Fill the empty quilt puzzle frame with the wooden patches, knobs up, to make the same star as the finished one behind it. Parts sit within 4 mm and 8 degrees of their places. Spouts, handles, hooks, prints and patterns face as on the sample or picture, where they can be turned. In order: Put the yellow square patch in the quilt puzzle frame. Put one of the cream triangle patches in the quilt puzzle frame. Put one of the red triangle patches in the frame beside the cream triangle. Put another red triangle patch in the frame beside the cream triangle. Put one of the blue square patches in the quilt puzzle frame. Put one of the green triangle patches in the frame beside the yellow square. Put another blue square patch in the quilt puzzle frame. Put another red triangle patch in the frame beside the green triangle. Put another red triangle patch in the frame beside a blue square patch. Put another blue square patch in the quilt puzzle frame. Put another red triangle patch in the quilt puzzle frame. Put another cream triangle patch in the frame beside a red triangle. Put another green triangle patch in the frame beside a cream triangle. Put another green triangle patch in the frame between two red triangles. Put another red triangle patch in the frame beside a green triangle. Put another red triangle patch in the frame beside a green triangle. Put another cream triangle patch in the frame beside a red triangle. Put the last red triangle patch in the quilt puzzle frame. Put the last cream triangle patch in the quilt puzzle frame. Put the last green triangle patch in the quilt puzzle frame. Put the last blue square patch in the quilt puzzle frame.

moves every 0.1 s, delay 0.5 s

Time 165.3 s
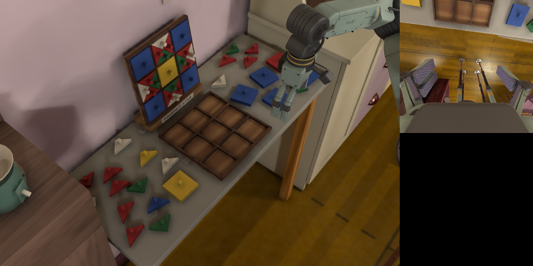C552 R552717446500600500556500583120e622687493

hold
B502502499
B508508497
B516516494
B524524491
B530529489
B536535487
B540538486
B542540485
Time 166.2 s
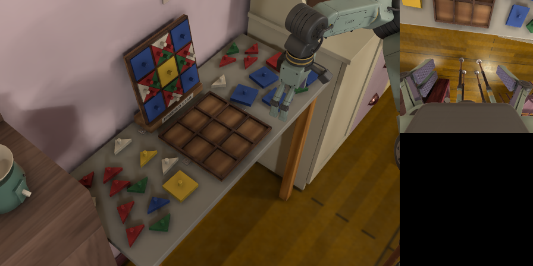C552 R549716446500600500557500582120e619687493

B542540485
B540539485
B536535487
B532531488
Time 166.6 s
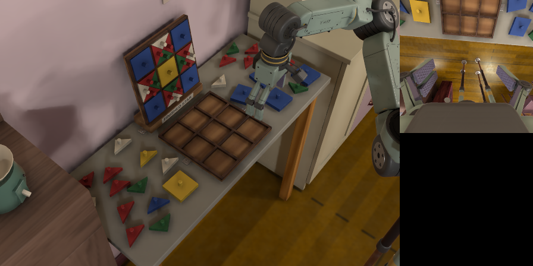C552 R532717447500600500559500580120e604687492

B525524491
B518518493
B509510497
hold
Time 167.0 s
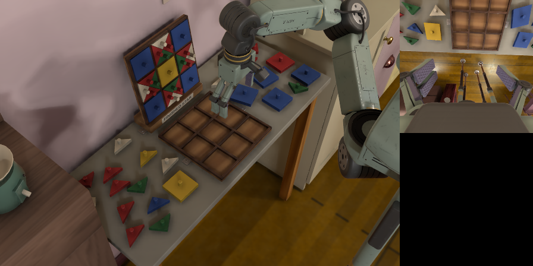C552 R512717450500600500563500578120e586687491

hold
hold
hold
hold
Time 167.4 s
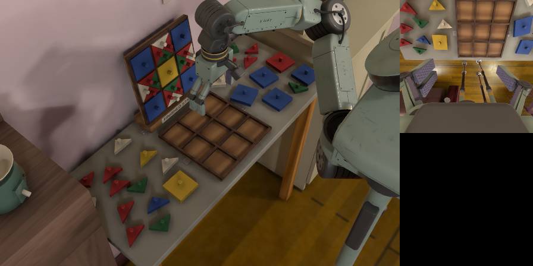C552 R501717451500600500564500577120e576687491

hold
R498502497500500500460
R493507492500500500460
R482517481500501500460
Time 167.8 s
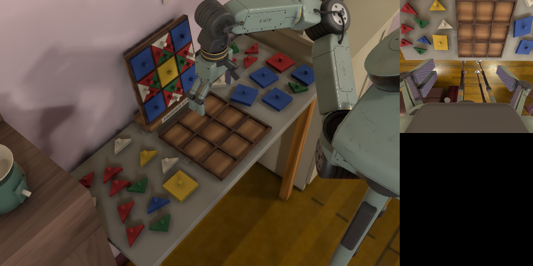C552 R502717451500600500564500577120e577687491

R471527470500502500460e460510500
R462535460500502500460e447512496
R458541455500502501460e437522494
R464543460500502501460e446523493
R472545469500501501460e459521494
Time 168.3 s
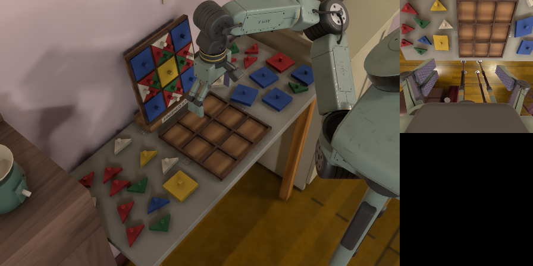C552 R500719449500600500564500576111e573687490

R484545483500501501460
R493545492499500501468
R498544498499500501500
R500544500
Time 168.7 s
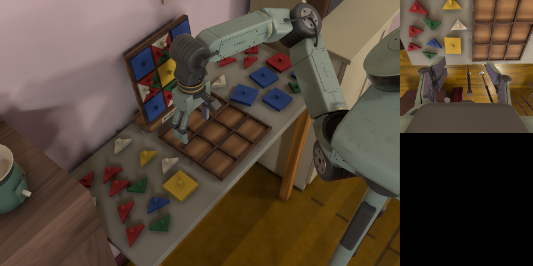C552 R485733432500600500567499575076e550694488

R500539500
R500532501
R500521501
R500511500
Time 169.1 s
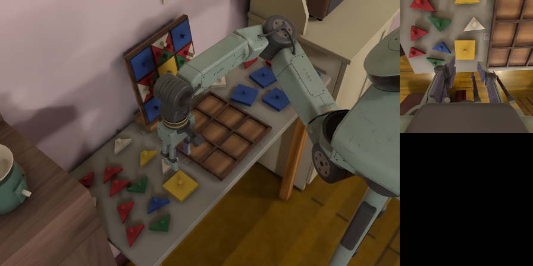C552 R479752426500600500567500574039e543702489

R500504500
hold
hold
hold
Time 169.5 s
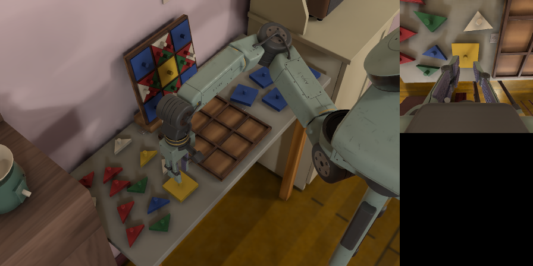C552 R479767426500600500567500574030e542708491

R500509499
R500518498
R500521498
R500516499500500500470
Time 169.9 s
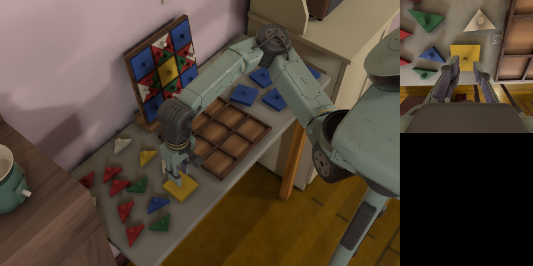C552 R479769426500600500567500574030e542708491

R500509500
hold
hold
hold
hold
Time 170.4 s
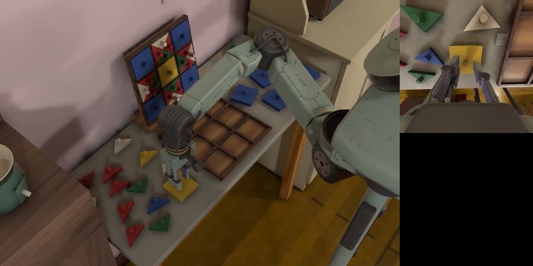C552 R479775425500600500567500574030e541711491

hold
hold
R500499500
R500496500
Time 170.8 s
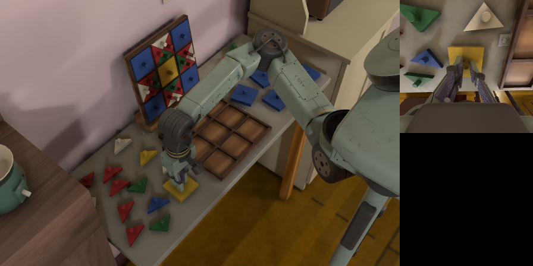C552 R479777425500600500567500574011e541712491

R500490501
R502481505
R506475511
R514480525
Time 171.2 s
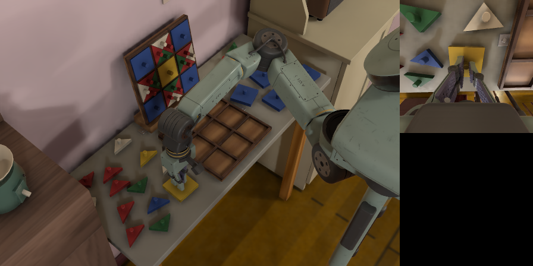C552 R479777425500600500567500574010e541712491

R522489540500499500500
R528496552
R531498559500499499500
R532500560500499499500
